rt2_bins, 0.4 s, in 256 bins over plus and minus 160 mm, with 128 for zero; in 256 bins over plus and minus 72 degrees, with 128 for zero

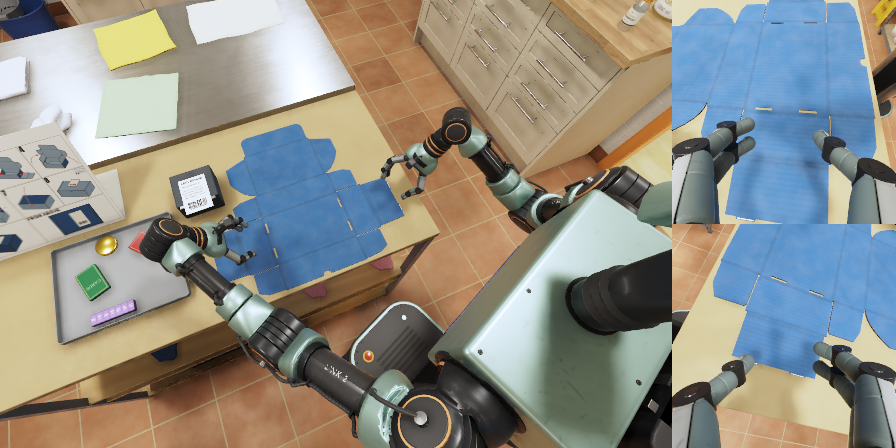R 448 -203 961, 20 47 -86, 98 -6 20, 64, tips 0 -41 146, 12 40 146, -12 40 146. L 609 219 961, -11 -58 -81, -94 32 -10, 63, tips 0 41 145, 12 -39 146, -12 -39 146. Base. Camera 223 277 1780, 28 -30 -91, -69 -72 2

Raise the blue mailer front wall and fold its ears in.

0 139 161 129 138 136 114 126 128 128 128 128 128 128 128 128 128 128 129 128 128 128 128 126 128 128 128 128 128 128 128 128 128 128 128 128
